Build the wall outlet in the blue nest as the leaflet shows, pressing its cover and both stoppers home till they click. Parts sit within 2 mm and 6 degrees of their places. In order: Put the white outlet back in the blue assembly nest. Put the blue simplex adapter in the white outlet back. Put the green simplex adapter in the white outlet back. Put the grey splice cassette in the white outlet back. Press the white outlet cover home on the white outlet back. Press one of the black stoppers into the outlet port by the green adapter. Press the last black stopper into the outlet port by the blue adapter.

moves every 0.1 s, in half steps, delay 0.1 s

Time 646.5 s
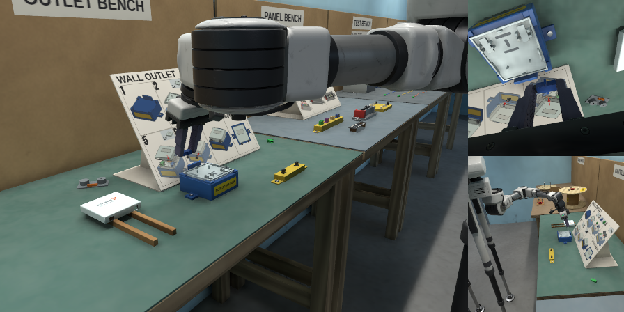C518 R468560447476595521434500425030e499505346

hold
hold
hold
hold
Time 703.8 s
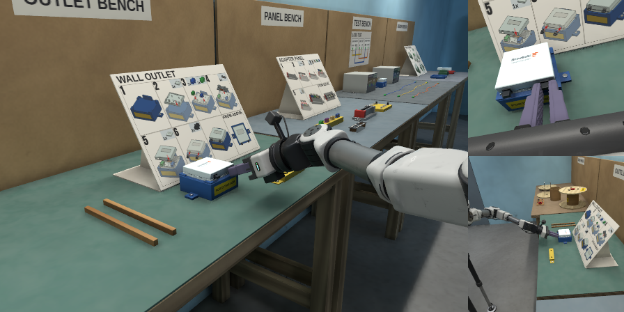C518 R495571447427542554560501580010e566534331

R496502502
R502500498
R504500496
hold
hold
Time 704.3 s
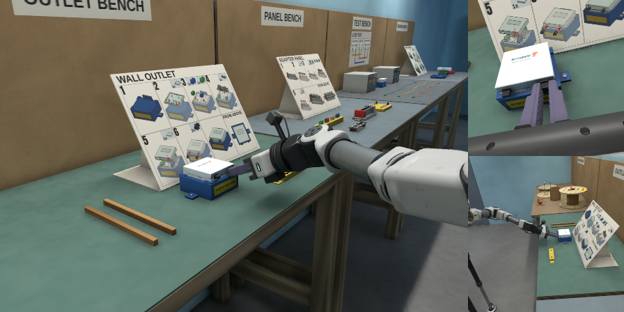C518 R496571446427542554560501580010e566534330

R502500498500500500514
R502500498500500500511
hold
hold
R505496495498500498500
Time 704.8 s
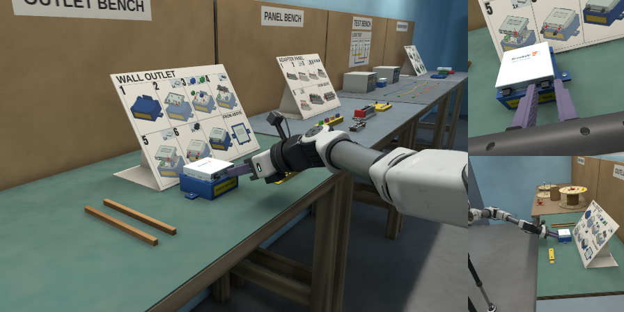C518 R496571446427542554560501580024e566535330

R524486481495500493500
R542472469490500485540
R549458463479500471540
R547448463469500458540
